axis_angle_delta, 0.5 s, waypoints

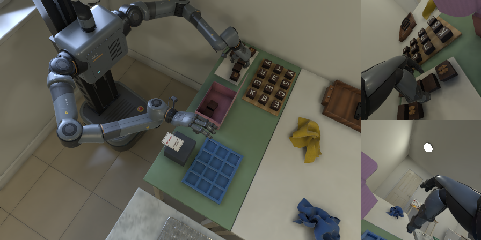R 723 -42 245, 85 14 -50, 50 7 86, 96, tips 17 -13 122, 29 106 123, 6 107 125, -18 107 121. L 613 491 64, -11 18 -98, -94 -34 4, 37, tips 17 -10 124, 27 -83 125, 6 -44 75, -13 -40 67. Base. Camera 847 -447 1197, -22 36 -91, 79 61 5

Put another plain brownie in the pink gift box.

right position: 0.0 0.0 0.0; rotation: -0.85 -0.35 0.39 0.5; thumb: 0.0 0.0 0.0; index: 0.0 0.0 0.0; middle: 0.0 0.0 0.0; ring: 0.0 0.0 0.0
left position: 0.0 0.4 -0.2; rotation: 0.57 -0.82 0.02 0.2; gripper: 3.7; thumb: 0.0 -0.1 0.0; index: 0.0 0.1 0.0; middle: 0.0 0.0 0.0; ring: 0.0 0.0 -0.1
base: 0.0 0.0 0.1
